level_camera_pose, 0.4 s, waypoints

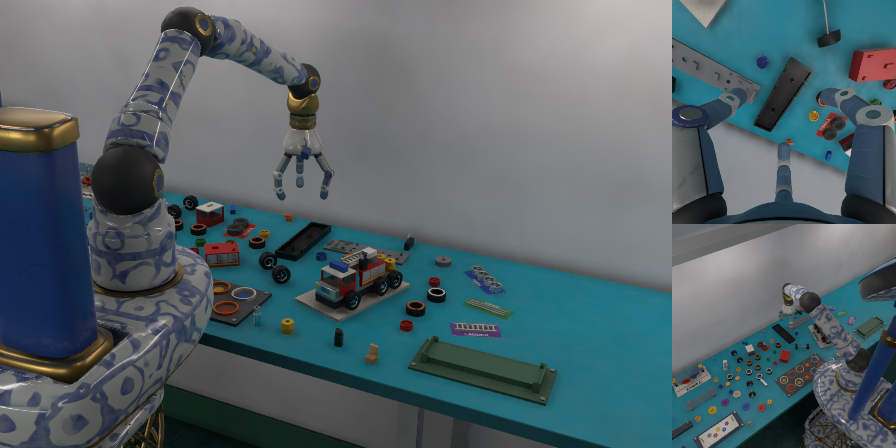R -64 599 1632, -1 100 -1, -92 0 39, 91, tips 0 -54 147, 46 27 147, -46 27 147. Base. Camera 757, 1 39 92, 100 -2 0
R484650658499600499408500539091t500500500i500500500m500500500 B500500500

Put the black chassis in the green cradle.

R483676673500600500408500540092
